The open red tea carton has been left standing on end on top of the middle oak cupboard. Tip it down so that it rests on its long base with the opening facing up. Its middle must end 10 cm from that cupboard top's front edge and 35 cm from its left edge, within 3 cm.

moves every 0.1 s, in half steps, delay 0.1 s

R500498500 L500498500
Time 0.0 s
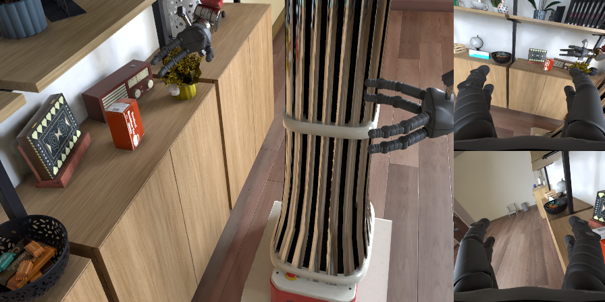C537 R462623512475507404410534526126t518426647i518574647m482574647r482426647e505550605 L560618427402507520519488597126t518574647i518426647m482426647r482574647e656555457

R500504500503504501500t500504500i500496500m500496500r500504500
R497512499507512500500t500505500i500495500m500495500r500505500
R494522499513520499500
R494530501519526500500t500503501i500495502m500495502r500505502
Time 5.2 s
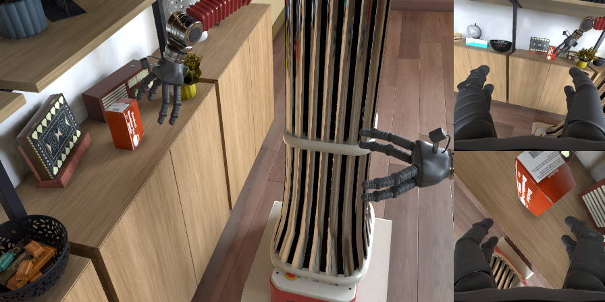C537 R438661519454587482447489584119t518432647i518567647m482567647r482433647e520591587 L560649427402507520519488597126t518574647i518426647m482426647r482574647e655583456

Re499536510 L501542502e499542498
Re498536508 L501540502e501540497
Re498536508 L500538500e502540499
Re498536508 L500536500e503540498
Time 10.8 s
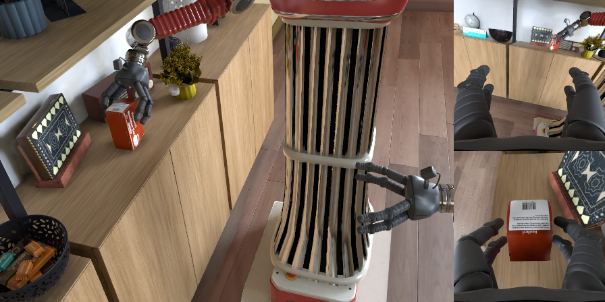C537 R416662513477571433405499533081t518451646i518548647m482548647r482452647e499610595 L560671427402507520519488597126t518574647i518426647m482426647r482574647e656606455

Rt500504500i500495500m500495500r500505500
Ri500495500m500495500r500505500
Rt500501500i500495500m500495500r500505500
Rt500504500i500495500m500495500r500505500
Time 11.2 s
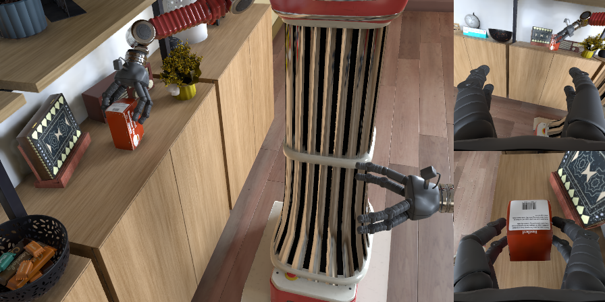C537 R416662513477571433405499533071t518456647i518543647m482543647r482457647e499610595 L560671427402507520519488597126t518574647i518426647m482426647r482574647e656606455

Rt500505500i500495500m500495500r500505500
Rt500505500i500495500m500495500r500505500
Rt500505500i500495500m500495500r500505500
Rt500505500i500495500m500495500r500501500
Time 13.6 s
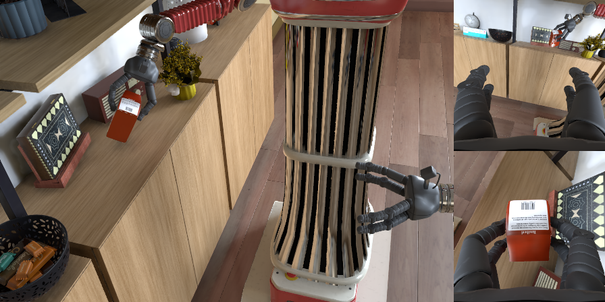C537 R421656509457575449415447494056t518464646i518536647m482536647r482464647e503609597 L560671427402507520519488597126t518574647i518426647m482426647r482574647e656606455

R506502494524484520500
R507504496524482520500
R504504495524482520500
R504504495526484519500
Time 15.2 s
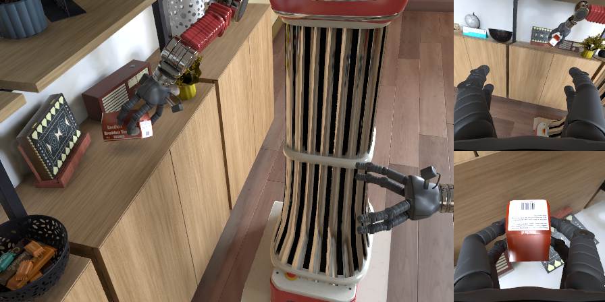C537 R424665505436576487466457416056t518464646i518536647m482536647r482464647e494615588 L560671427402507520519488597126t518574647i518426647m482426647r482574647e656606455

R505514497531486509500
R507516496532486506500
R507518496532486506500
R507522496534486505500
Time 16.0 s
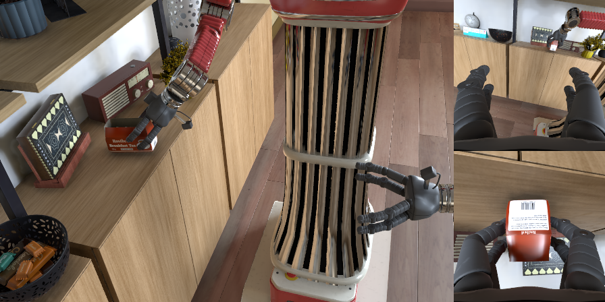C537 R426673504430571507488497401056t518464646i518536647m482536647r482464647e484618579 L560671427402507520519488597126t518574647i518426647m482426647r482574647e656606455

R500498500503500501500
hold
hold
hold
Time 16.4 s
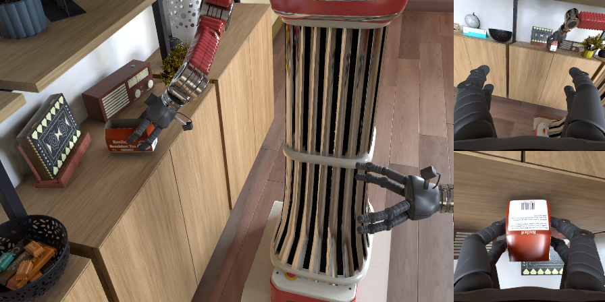C537 R426673504430571508489500401056t518464646i518536647m482536647r482464647e484618578 L560671427402507520519488597126t518574647i518426647m482426647r482574647e656606455

R501502502
R501508502
R502510499
R502508499
R500508500
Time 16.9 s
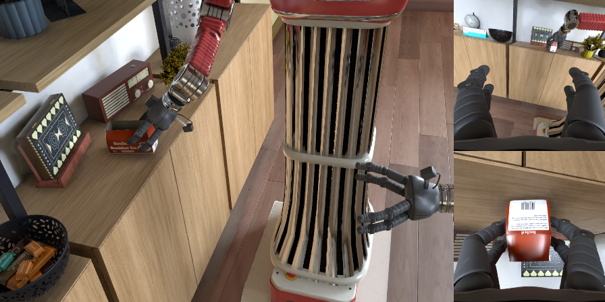C537 R426675504430571508489500401056t518464646i518536647m482536647r482464647e484619578 L560671427402507520519488597126t518574647i518426647m482426647r482574647e656606455

R501496502
R501496502
hold
hold
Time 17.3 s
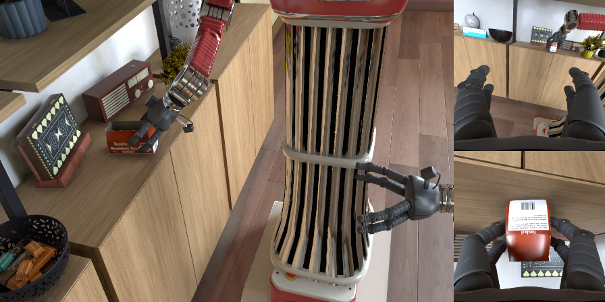C537 R426675504430571508489500401056t518463646i518535646m482535646r482464647e484619578 L560671427402507520519488597126t518574647i518426647m482426647r482574647e656606455

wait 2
Rt500503499i500495499m500495499r500506499
Rt500501500i500499500m500499500r500501500
Rt500499500i500501500m500501500r500499500
hold
Rt500499500i500501500m500501500r500499500
Rt500499500m500501500r500499500
Rt500496500i500504500m500504500r500496500
Rt500495500i500506500m500506500r500495500
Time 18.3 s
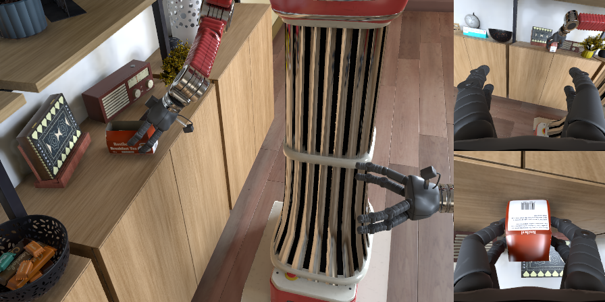C537 R426675504430571508488500401060t518461647i518538647m482538647r482461647e484619578 L560671427402507520519488597126t518574647i518426647m482426647r482574647e656606455

Ri500505500m500505500r500496500
hold
Rm500501500
hold
hold
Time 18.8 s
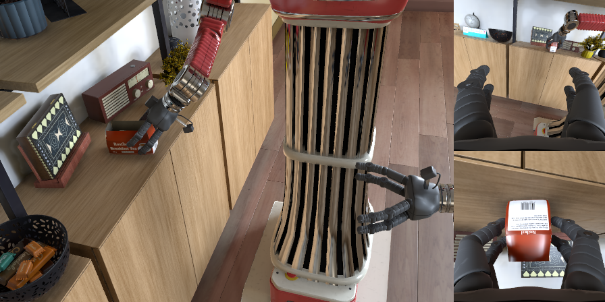C537 R426675504430571508488500401070t518457647i518543647m482543647r482457647e484619578 L560671427402507520519488597126t518574647i518426647m482426647r482574647e656606455

R515484498t500498500i500503500m500503500r500497500
R533466496t500494500i500506500m500506500r500494500
R552446496t500491500i500509500m500509500r500491500
R565434495t500490500i500511500m500511500r500490500
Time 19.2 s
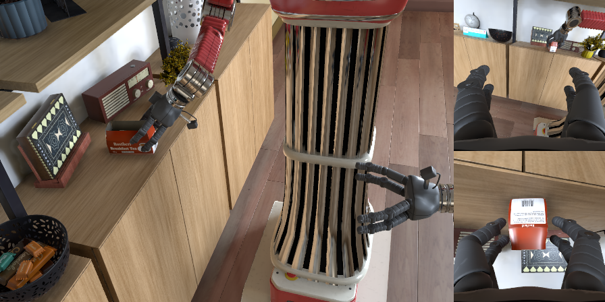C537 R431671503430571508489500401078t518453647i518547647m482547647r482453647e485619578 L560671427402507520519488597126t518574647i518426647m482426647r482574647e656606455

R570428492i500508500m500508500r500492500
R570430492
R558442495
R542456495500500500500e528508492
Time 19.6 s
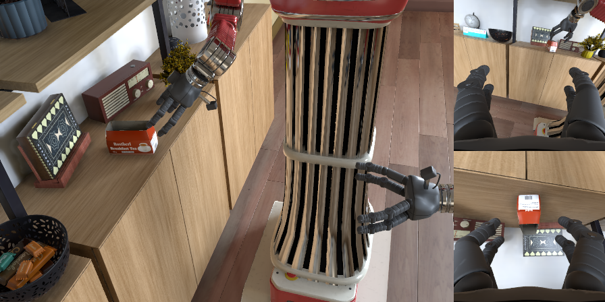C537 R446656501430571508489500401095t518444647i518556647m482556647r482444647e492620579 L560671427402507520519488597126t518574647i518426647m482426647r482574647e656606455

R522476498e524506492
hold
R500498500
hold
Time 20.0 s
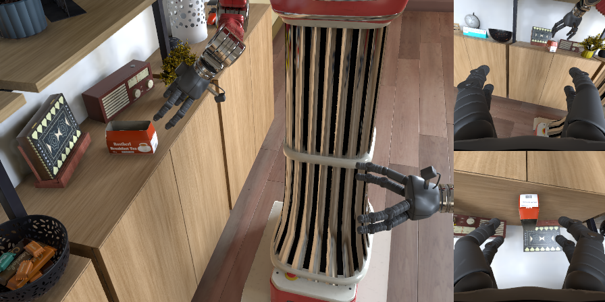C537 R450652501430571508489500401096t518444647i518556647m482556647r482444647e496621578 L560671427402507520519488597126t518574647i518426647m482426647r482574647e656606455

hold
hold
hold
hold
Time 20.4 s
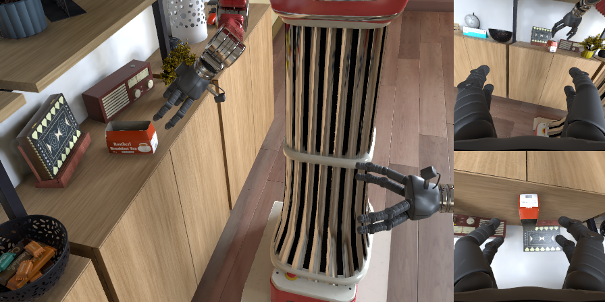C537 R450652501430571508489500401096t518444647i518556647m482556647r482444647e496621578 L560671427402507520519488597126t518574647i518426647m482426647r482574647e656606455

hold
hold
hold
hold
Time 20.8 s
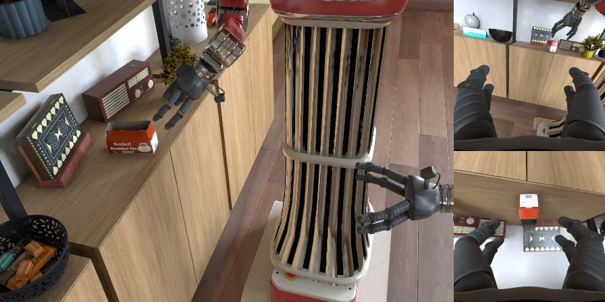C537 R450652501430571508489500401096t518444647i518556647m482556647r482444647e496621578 L560671427402507520519488597126t518574647i518426647m482426647r482574647e656606455

done
